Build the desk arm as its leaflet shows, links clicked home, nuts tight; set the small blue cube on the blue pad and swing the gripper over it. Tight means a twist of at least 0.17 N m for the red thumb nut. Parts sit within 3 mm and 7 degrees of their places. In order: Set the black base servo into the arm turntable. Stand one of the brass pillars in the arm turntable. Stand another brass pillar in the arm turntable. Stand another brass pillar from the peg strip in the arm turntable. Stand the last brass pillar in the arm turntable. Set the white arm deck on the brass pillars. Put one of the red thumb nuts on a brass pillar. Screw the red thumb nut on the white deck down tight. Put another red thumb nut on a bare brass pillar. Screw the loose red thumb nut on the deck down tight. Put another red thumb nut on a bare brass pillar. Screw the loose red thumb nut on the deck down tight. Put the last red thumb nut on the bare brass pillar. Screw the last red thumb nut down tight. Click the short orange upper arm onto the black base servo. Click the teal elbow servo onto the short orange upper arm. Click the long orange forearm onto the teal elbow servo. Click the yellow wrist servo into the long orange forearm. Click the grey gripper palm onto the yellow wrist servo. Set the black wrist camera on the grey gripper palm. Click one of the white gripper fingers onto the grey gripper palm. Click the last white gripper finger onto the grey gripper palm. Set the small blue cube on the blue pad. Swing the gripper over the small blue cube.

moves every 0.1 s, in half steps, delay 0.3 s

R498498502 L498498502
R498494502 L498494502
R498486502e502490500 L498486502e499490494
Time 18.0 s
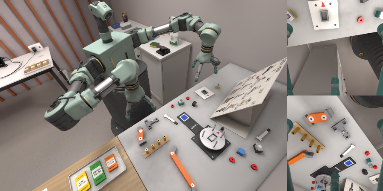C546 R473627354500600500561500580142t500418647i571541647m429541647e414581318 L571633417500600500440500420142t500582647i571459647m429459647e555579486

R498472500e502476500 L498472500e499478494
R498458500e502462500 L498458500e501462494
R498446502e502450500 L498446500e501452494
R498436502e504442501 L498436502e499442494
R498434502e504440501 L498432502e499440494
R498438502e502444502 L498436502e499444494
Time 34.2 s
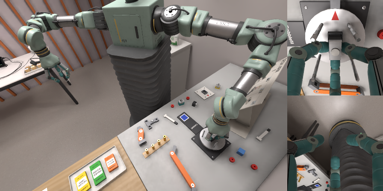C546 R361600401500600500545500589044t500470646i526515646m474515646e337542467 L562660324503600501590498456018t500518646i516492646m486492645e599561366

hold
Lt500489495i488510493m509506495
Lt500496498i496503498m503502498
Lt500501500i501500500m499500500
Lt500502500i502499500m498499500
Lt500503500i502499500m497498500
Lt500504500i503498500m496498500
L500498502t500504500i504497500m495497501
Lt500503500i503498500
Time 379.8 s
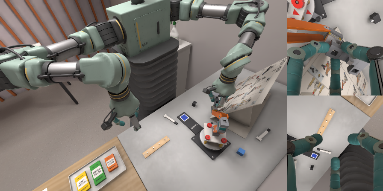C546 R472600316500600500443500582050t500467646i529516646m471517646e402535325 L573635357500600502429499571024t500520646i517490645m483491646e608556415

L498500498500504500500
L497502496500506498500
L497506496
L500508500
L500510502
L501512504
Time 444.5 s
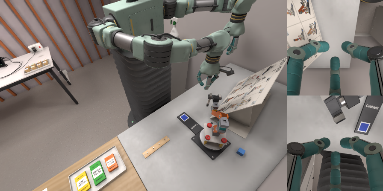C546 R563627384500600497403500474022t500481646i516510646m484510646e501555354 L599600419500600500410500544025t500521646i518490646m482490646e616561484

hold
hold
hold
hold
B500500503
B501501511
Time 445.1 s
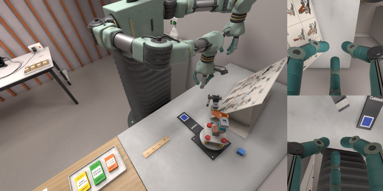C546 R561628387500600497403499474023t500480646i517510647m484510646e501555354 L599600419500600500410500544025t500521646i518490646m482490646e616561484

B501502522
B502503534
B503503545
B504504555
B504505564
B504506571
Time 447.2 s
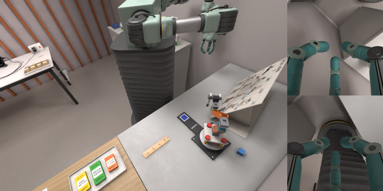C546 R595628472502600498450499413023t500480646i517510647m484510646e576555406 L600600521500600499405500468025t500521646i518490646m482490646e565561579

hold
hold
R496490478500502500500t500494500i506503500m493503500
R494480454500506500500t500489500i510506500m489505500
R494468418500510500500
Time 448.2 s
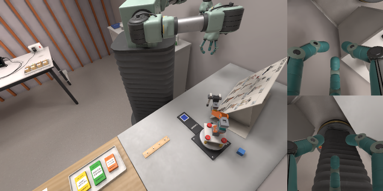C546 R595623459502600498446500416045t500470646i526515647m474515646e575550390 L599600522500600500406500466025t500521646i518490646m482490646e565561580

R489444354500520502500
R487444352500518502500
R487444352500518500500
R482448351500520500500
R471458353500520500500
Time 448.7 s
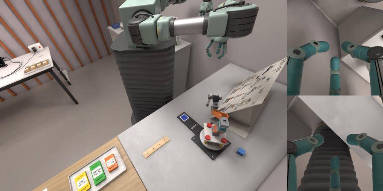C546 R594612428502600499434500425046t500469646i527515647m473515646e565541361 L599600522500600500406500466025t500521646i518490646m482490646e564561580

R457472355500520502500
R439488358500520502500
R430502362498520502500
R433508359498520500500
R447508355500520500500
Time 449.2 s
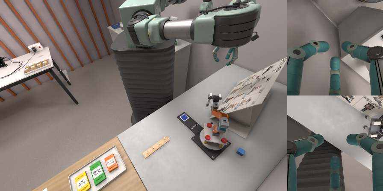C546 R589603396501600500424501435046t500469646i527515647m473515646e544537337 L599600522500600500406500466025t500521646i518490646m482490646e564561580

R466506350500522500500
R484504347500522502500
R494504345498522502500
R500508346498522500500
R504522349498522500500
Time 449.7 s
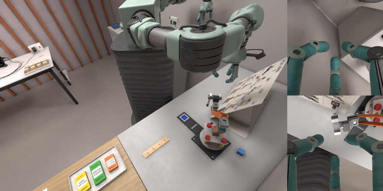C546 R578605364501600500415501448046t500469646i527515647m473515646e519540321 L599600522500600500406500466025t500521646i518490646m482490646e564561580

R508542357500520500500
R514570370500518500500
R519592387500516500500
R527614410498512498500 L498498500
R531628430498510498500
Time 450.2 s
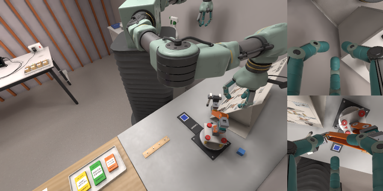C546 R579610332500600500407500462046t500469646i527515647m473515646e510545317 L599600522500600500406500466025t500521646i518490646m482490646e564561580

R534638448498508498500
R533640458
R533632466500504498500
R529620471500504498500
R523594480
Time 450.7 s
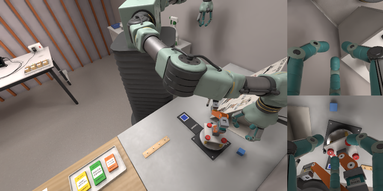C546 R585636313499600500404500471046t500469646i527515647m473515646e520557320 L599600522500600500406500466025t500521646i518490646m482490646e564561580

R516568487498502498500
R509538494
hold
hold
hold
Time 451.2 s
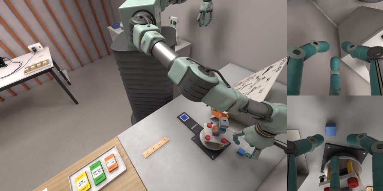C546 R591658307499600500404499473046t500469646i527515647m473515646e530570327 L599600522500600500406500466025t500521646i518490646m482490646e564561580

hold
hold
R501496504
hold
R501496506
hold
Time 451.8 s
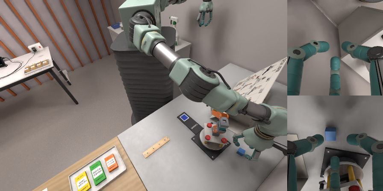C546 R591660307500600500404500473046t500469646i527515647m473515646e530570327 L599600522500600500406500466025t500521646i518490646m482490646e564561580

hold
hold
R503516504
R507536505
R507552507
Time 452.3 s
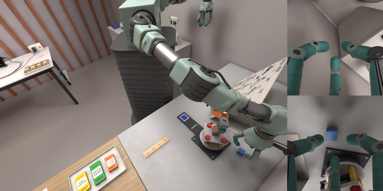C546 R592659308500600500404500473046t500469646i527515647m473515646e531570327 L599600522500600500406500466025t500521646i518490646m482490646e564561580

R505556505500502500500
R501552506
R499546504t500503500i496498500m503499500
R496528503t500504500
Rt500504500i496497500m503498500
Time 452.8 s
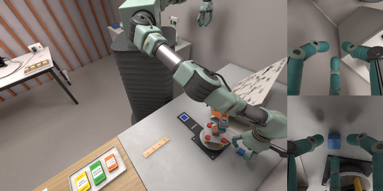C546 R594670309500600500404500473046t500469646i527515647m473515646e536578333 L599600522500600500406500466025t500521646i518490646m482490646e564561580

Rt500504501i495497500m503498501
Rt500504501m503498501
Rt500505500i495498500m504498500
Rt500506500i495497500m505497500
Rt500506500i495497500m505497500
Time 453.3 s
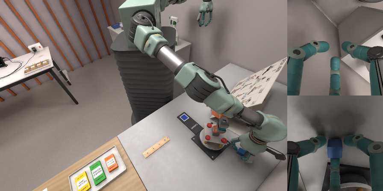C546 R594674309500600500404500474034t500475647i521512647m477513647e537581335 L599600522500600500406500466025t500521646i518490646m482490646e564561580

Rt500502499i498499499m502499499
Rt500504498i494496497m506497497
Rt500508496i490494494m510494495
Rt500510496i488493494m511494495
Rt500509496
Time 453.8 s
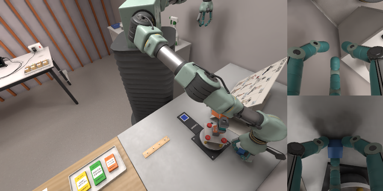C546 R594674309500600500404500474028t500479647i518511647m480511647e537581335 L599600522500600500406500466025t500521646i518490646m482490646e564561580

hold
Ri490493495
hold
Rt500506498i493494497m507496497
hold
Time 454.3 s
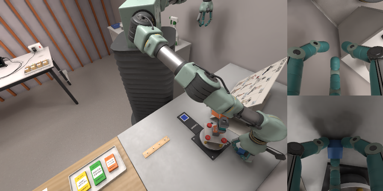C546 R594674309500600500404500474026t500480647i517511646m481511646e537581335 L599600522500600500406500466025t500521646i518490646m482490646e564561580

R498492500
R498474502t500506497i492495496
R496450503
R492418510500508500500
R487392517500516500500
R480368528500526500500
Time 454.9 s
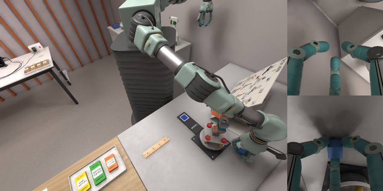C546 R594671309500600500404500474027t500479647i518510647m481511646e536579333 L599600522500600500406500466025t500521646i518490646m482490646e564561580

R476358535500534500500t500507497i492494496m508495496
R472352539500538500500t500508497i491494496m509495496
R473352541500542502500t500509496i489493494m510494495
R469352546500546502500e458424481 Le504502497
R464360553500552502500i489493495
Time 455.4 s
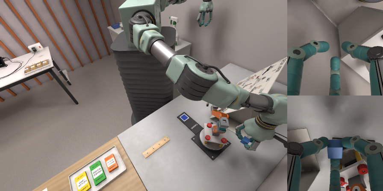C546 R590644314501600499400500492026t500479646i518510647m481511646e524560322 L599600522500600500406500466025t500521646i518490646m482490646e564561580

R449384572500570502500i490493495
R437416592500588502500
R425454608500602502500
R416482614500604502500
R403496610500588502500
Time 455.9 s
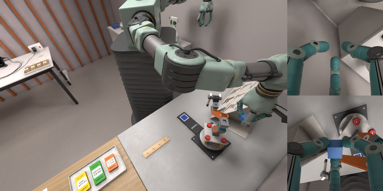C546 R581617327500600499407500536026t500479646i518510646m481511646e512548317 L599600522500600500406500466025t500521646i518490646m482490646e564561580

R391504600500570500500
R389530584500552500500
R394564569500542500500
R408598556500540502500
R423618546500542502500t500508497i491494496m508496497e490536500
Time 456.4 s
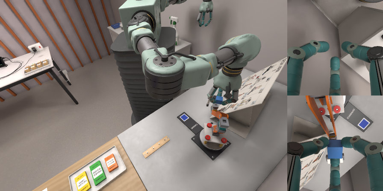C546 R560616349499600498445502584026t500479646i518510646m481511646e500551315 L599600522500600500406500466025t500521646i518490646m482490646e564561580

R432628540500544502500t500506498i493495497m506497498
R437630537500544500500t500507497i492494496m507496497
R441622536500542500500t500508497i491493496m508495497
R447608532500538498500t500509497i490493495m509494496
R456584526500530498500t500509496
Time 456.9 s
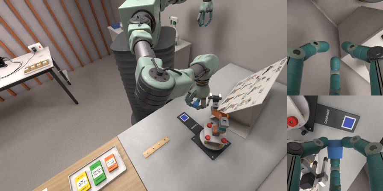C546 R544641358498600498474502596027t500479646i518510646m481511646e497559314 L599600522500600500406500466025t500521646i518490646m482490646e564561580

R467560518500522498500
R482532511
Rt500508497i491493495m508495496
R498502502t500506498i493494497m506496498
hold
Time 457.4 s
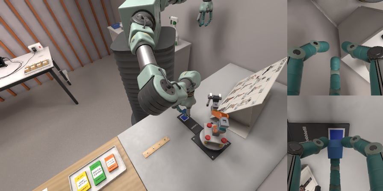C546 R535659363498600498495502600026t500479646i518510646m481511646e498568315 L599600522500600500406500466025t500521646i518490646m482490646e564561580

R498498500m506496497
hold
hold
hold
R498498498
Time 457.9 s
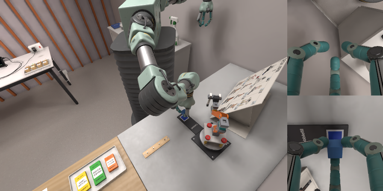C546 R535660364498600498495502600027t500479647i518510647m481511646e498568316 L599600522500600500406500466025t500521646i518490646m482490646e564561580

hold
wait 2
R500514502
R505530505
R507542507e534522510
R507542507498498500500
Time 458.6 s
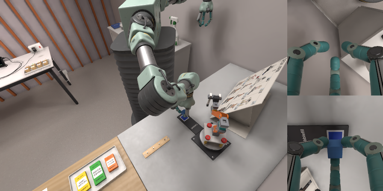C546 R535660363498600498495502600027t500479647i518510647m481511646e498568316 L599600522500600500406500466025t500521646i518490646m482490646e564561580

R505528505
hold
R498500500500500500500
hold
hold
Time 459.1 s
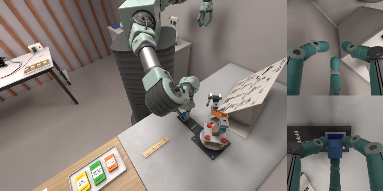C546 R536668365498600497494503600027t500479647i518510647m481511646e503572317 L599600522500600500406500466025t500521646i518490646m482490646e564561580

R498500500502502500500
R498504500504502499500
R498510500i492495496m505496498
R498514500
R498516500
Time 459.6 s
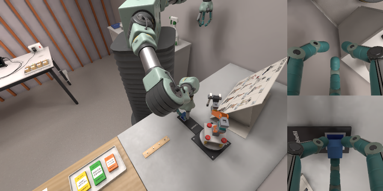C546 R536668364498600498495502600027t500479647i518510647m481511646e503572317 L599600522500600500406500466025t500521646i518490646m482490646e564561580

R498514500
hold
hold
hold
Rt500505498i494496497m504498498
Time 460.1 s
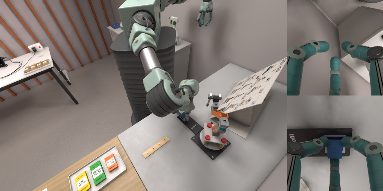C546 R536672364498600499495501600027t500479647i518510646m480510646e503574318 L599600522500600500406500466025t500521646i518490646m482490646e564561580

Rt500502499i498499499m501499499
Rt500499500i501500500m499500500
Rt500498500i502501500m498501500
Rt500497500i503501500m497502500
Rt500496500i504502500m496502500
Rt500495500i505503500m497502500
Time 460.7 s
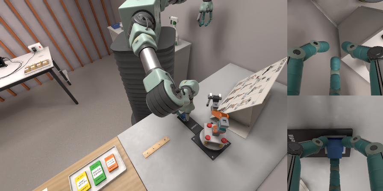C546 R536672364498600499495501600030t500477647i519511647m479511646e503574318 L599600522500600500406500466025t500521646i518490646m482490646e564561580

Ri504502500
hold
Rm500501500
R498496500
R498476500
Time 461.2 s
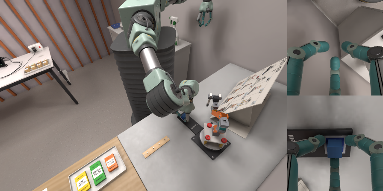C546 R536672364498600499495501600041t500471647i524514647m475513646e503574318 L599600522500600500406500466025t500521646i518490646m482490646e564561580

R500452502500502498500t500505500i496498500m503498500
R513418506500504498500t500513500i489494500m510494500
R526394508500508500500t500513500
R543374513500512500500t500503500i495497500m505497500
R553364515500516500500t500505498i494496497m506497498e526448498
R562360518500520500500t500503500i497498500m503499500e539448501
